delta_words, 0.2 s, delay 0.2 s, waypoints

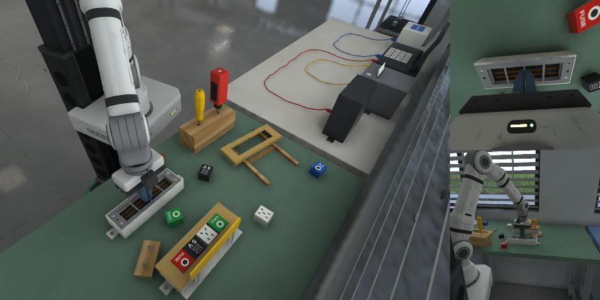R -163 587 385, 0 100 1, 63 -1 78, 3. Camera 631, 5 72 69, 100 -7 0

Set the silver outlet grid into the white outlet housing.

R right 0 cw 1 open 17
